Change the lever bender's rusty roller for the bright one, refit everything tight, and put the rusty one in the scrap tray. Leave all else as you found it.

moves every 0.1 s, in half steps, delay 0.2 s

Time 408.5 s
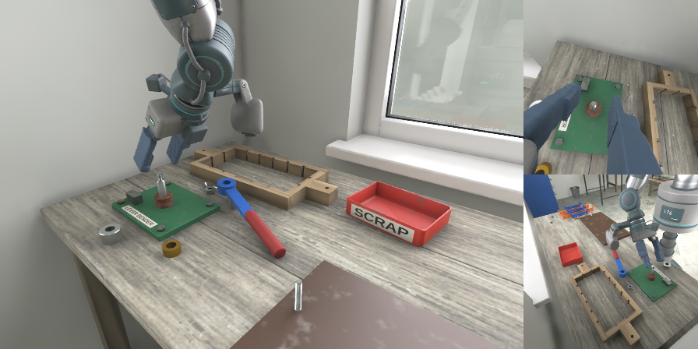C524 R453563399456577547574501568047e454440315

R498560496
R498550496
R497536494
R496522496
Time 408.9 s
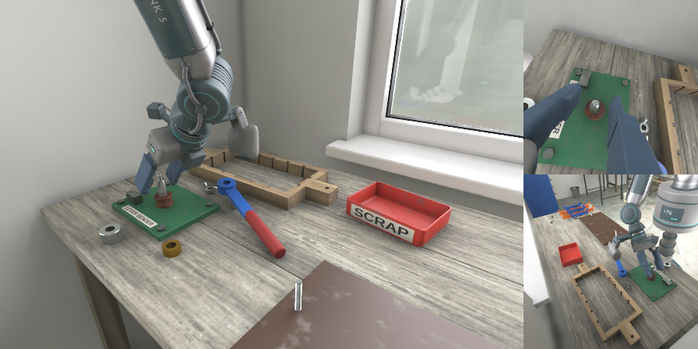C524 R452575399456577547573501568047e455449319

R496512496
R497504497
hold
hold
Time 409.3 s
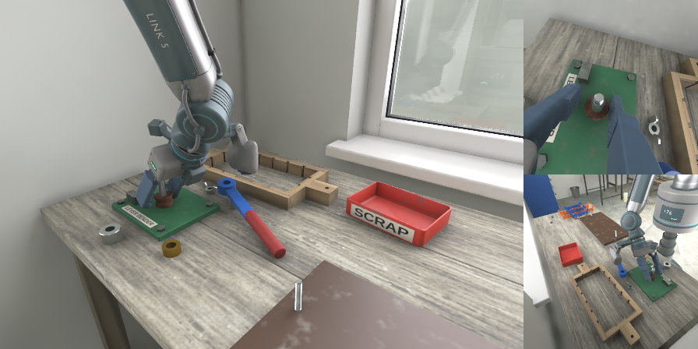C524 R451580399456577547573501568047e456451320

R500498497500500500460
R500498497500500500460
R500496497500500500460
R499496499500500500462
R499494499
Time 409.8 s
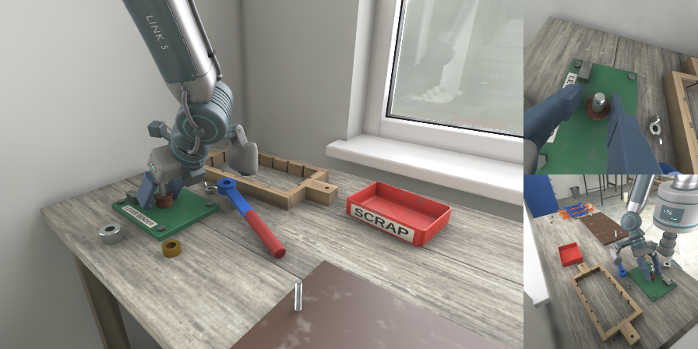C524 R451580399456577547573501568035e456451320

R499484499
R499470499
R499444499
R499424499
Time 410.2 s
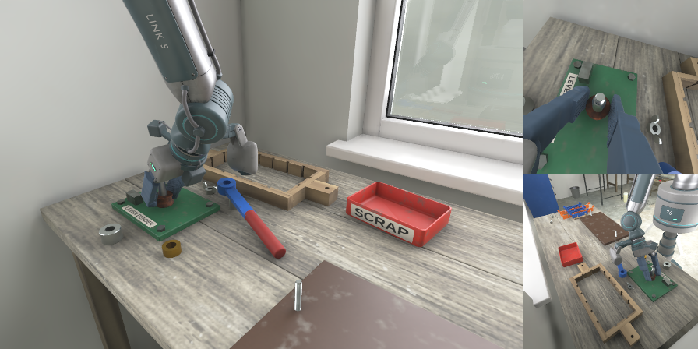C524 R451579399456577547574501568035e455449319

R499412499
R504414498500502500500
R522430493500506500500
R549450488499512499500
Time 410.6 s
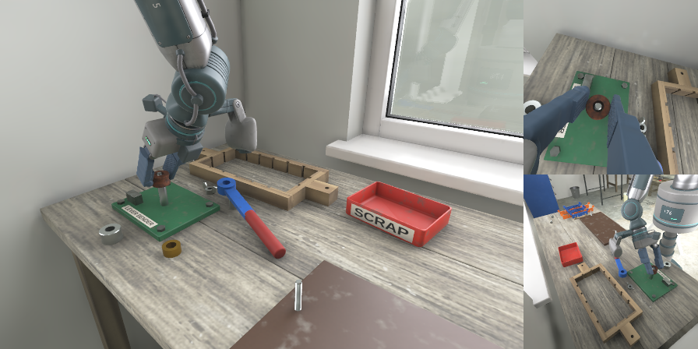C524 R451564399457577547574500568035e453438314

R585478480497520497500
R614498474497526497500
R634512468498532499500
R639516466498534499500
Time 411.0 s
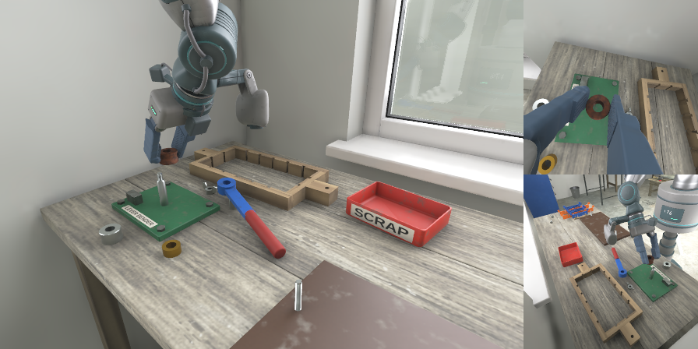C524 R463557396462578550580500560035e458434309

R640518466498536499500
R640520465499536497500
R640520467501534498500
R634520467503534499500
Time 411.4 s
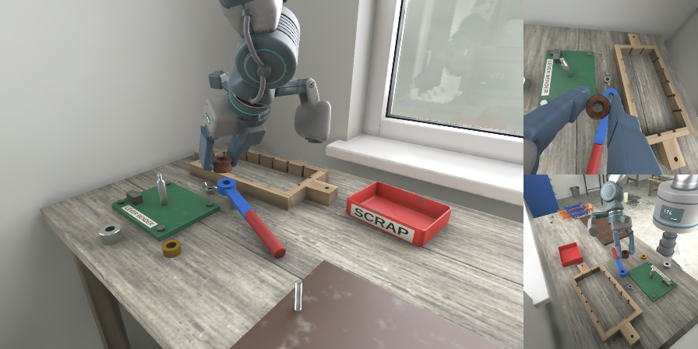C524 R491560390475579556592501539035e470438303

R615528473504530499500
R589540477504524499500
R554556485502514498500
R528564493502508498500
